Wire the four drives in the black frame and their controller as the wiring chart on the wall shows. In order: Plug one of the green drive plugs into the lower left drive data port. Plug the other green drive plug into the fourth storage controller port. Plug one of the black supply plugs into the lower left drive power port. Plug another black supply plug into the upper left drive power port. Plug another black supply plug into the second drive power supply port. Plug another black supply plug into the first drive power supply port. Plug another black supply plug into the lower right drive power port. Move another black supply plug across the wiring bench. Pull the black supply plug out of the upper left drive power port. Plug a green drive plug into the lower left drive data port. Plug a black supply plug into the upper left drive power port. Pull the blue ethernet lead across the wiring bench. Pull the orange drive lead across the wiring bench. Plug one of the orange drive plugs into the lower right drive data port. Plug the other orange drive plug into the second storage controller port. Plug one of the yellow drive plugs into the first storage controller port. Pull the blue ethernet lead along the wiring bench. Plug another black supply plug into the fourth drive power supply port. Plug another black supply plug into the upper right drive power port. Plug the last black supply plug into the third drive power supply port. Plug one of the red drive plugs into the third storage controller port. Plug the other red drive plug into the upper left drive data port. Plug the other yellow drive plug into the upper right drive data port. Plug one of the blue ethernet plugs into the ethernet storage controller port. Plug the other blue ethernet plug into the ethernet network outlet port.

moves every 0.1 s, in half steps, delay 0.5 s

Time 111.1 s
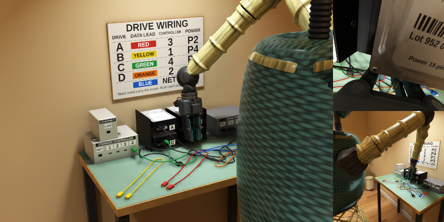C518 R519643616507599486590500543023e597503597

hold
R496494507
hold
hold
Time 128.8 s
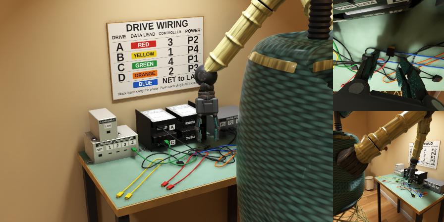C518 R532641605501598479600500507054e608495593

hold
hold
hold
hold
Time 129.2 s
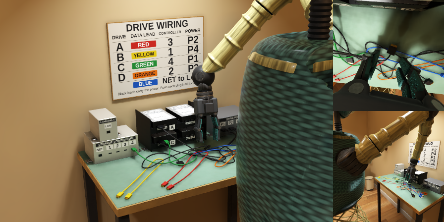C518 R533641604505597476598500522054e609498596

hold
R497506501497498491494
R498514503490498482487
R494518506489496476500
R496518507489496476497
R497512505491498480500
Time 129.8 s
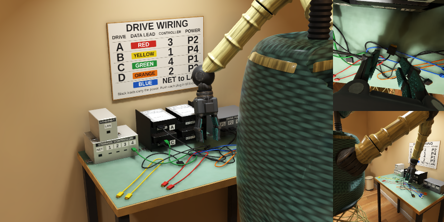C518 R533641605506597476597500523054e609498595

R497508501494498487500
R499504502497498493500
R500502500499500497500
hold
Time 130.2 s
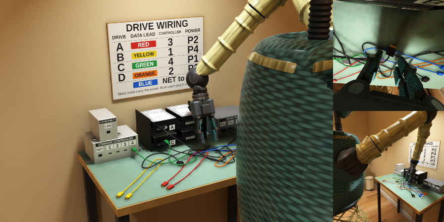C518 R532643605517594471596490525041e601501597

hold
R498500499
R501504498
R502508497
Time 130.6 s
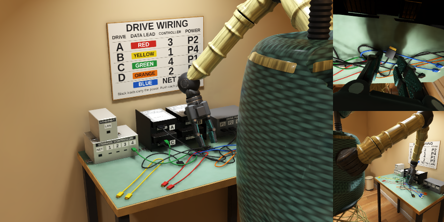C518 R532645606527590467594482527038e594505598

R503510495
R503510495e501508506
R502510497e503508507
hold
